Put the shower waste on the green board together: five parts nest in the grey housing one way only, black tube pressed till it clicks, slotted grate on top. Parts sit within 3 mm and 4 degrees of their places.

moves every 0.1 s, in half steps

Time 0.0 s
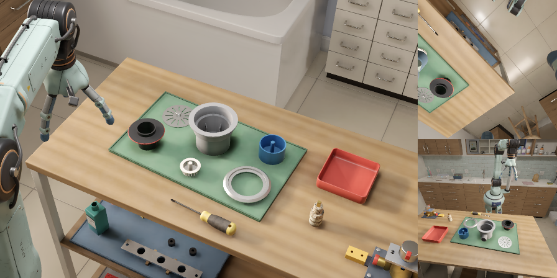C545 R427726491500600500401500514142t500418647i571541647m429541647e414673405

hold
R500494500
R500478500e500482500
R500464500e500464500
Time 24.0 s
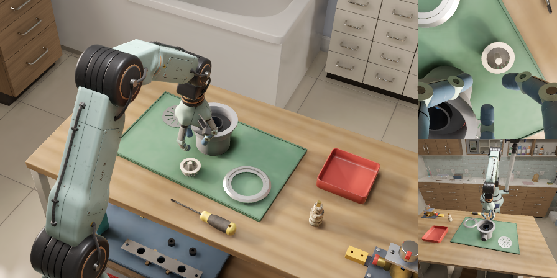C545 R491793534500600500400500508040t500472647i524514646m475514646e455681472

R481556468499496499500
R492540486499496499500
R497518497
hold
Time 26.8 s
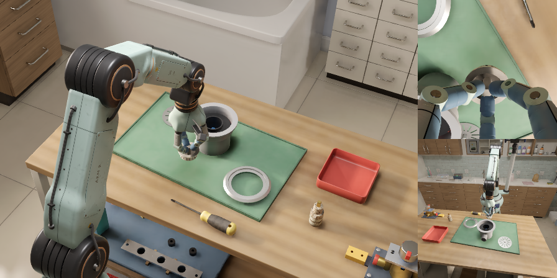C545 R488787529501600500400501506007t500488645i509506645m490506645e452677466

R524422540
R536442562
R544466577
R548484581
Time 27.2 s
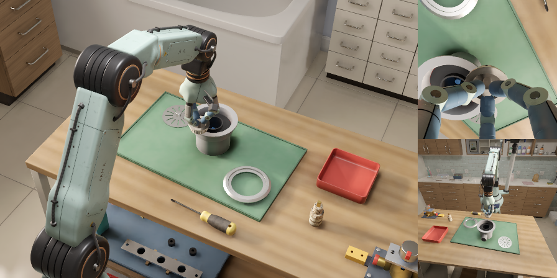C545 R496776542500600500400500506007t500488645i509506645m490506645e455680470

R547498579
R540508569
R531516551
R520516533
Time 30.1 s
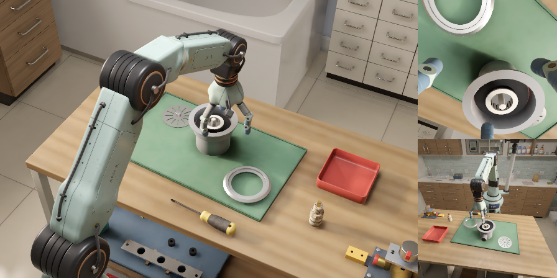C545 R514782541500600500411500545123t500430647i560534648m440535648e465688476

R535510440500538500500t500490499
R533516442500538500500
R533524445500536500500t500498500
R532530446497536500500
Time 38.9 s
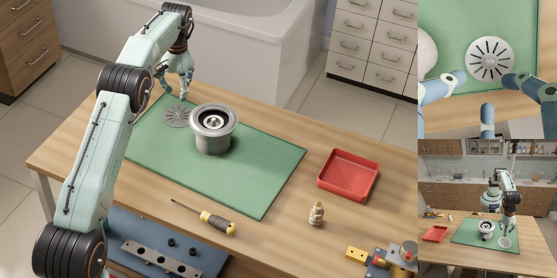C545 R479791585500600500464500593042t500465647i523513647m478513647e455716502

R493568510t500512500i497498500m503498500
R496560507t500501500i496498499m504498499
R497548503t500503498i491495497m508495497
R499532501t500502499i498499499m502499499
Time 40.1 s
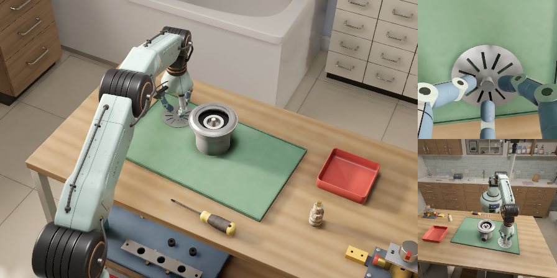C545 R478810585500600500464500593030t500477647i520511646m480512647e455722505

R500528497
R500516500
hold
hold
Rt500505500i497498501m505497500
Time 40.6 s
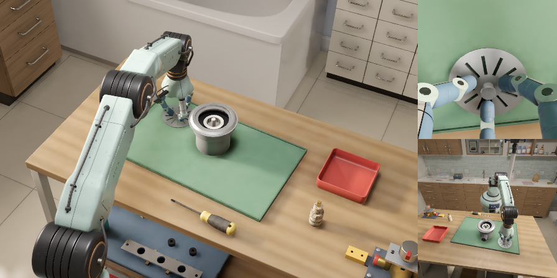C545 R478812585500600500464500593030t500477647i520511646m480512647e456723505

hold
Rt500505500i496498500m505497500
Rt500505500i495497500m505497500
Rt500505500i495497500m505497500
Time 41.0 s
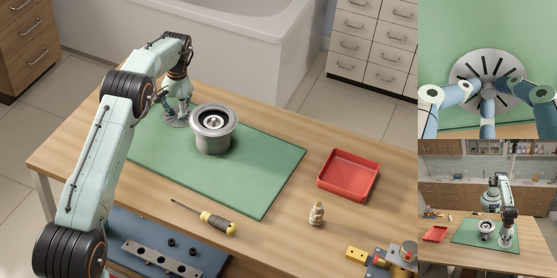C545 R478812585500600500464500593018t500484647i515509647m486508647e456723505

Rt500505500i495497500m505497500
Rt500505500i499500500m501500500
Rt500503498i495497497m505497497
Rt500507496i490494494m511494494
Rt500510494i485491491m516491490
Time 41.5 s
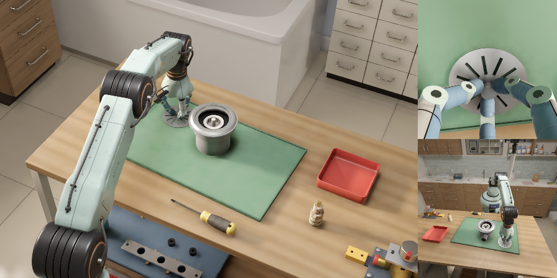C545 R478812585500600500464500593013t500486646i513508647m487508647e456723505

R500496500
R500476500t500510495
R501452499m514492492
R503428497i485493492
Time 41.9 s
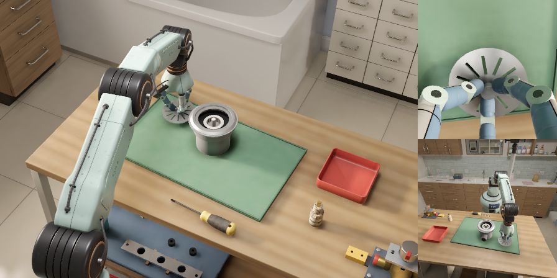C545 R479806585500600500464500593012t500487646i513507646m488507646e455721504

R506408492
R513398485
R522398474
R537410457
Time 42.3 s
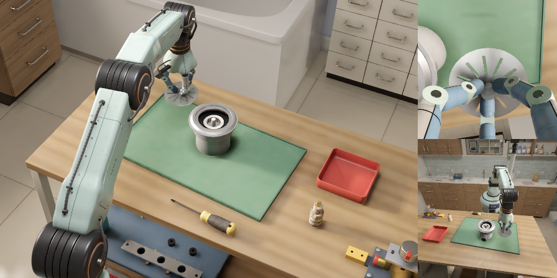C545 R482784581500600501464499593012t500487646i513508646m488507646e456711499

R550428445
R562454434
R566484427
R566506430
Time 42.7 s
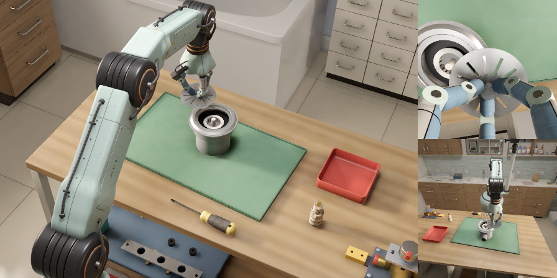C545 R496776566500600501464499593012t500487646i513508646m488507646e460699489

R560520436
R546526452
R528522468
R515512484499502499500
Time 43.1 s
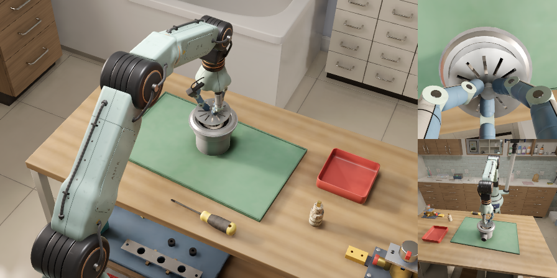C545 R505781557500600500464500593012t500487646i513508646m488507646e463695484

hold
R500500500
hold
R500502500
R500512500
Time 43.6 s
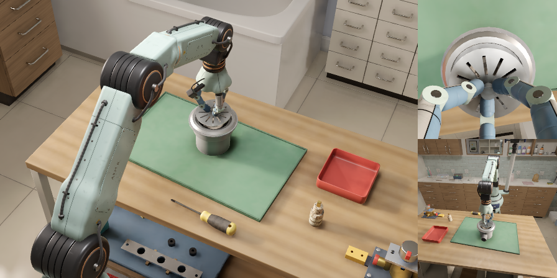C545 R505782557500600500465500594012t500487646i513508646m488507646e463695484

R499522499
R500524500
R500518500
hold
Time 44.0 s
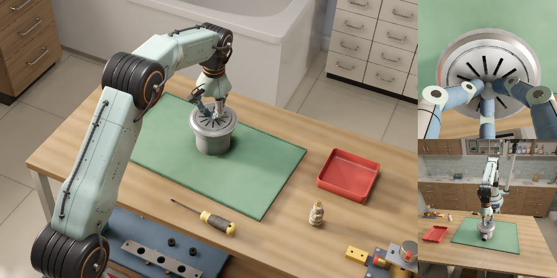C545 R505787557500600500465500594012t500487646i513508646m488507646e464696485

hold
R500500500
hold
Rt500508496i489494494m511495494
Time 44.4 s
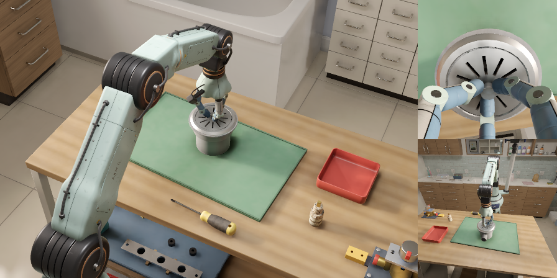C545 R505787557500600500465500594012t500487646i513508646m487507647e464696485

Rt500503499i496498499m504498499
R500494500t500499500i501501500m499500500
R500480500t500497500i503502500m498501500
R500464500t500495499i504502499m496502499
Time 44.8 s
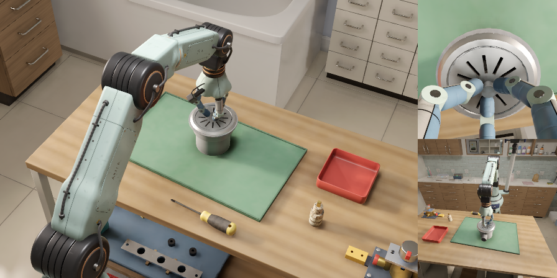C545 R505785557500600500465500594015t500485647i514508647m486508647e464695485

R499448499t500483500i514508500m486508500
R500434500t500473500i523513500m477514500
R500428500t500466500i530517500m470518500
R501434499t500463500i533519500m467519500
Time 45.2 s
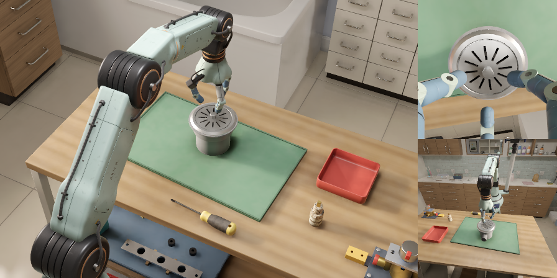C545 R505772557500600500465500594064t500459647i535520647m466520647e462692482

R501446499t500473500m475514500
R500462500i514508499m485508499
R500482500
R500496500
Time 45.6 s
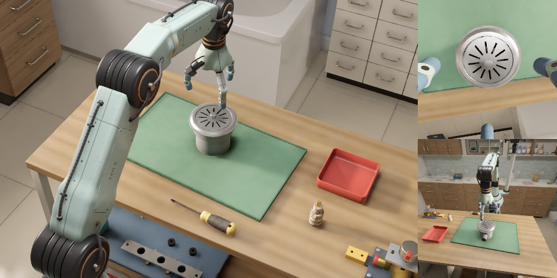C545 R505763556500600500465500594118t500432647i558533647m442533647e462691481

hold
hold
hold
hold
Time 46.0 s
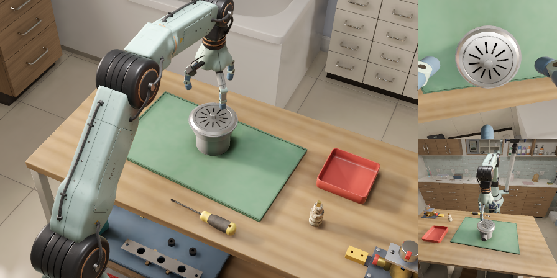C545 R505763556500600500465500594120t500432647i558534646m441534647e462691481

hold
hold
hold
hold
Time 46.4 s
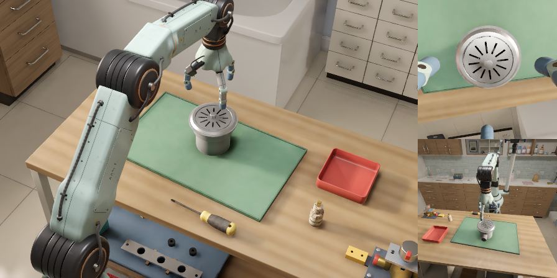C545 R505763556500600500465500594120t500432647i558534646m441534647e462691481

done
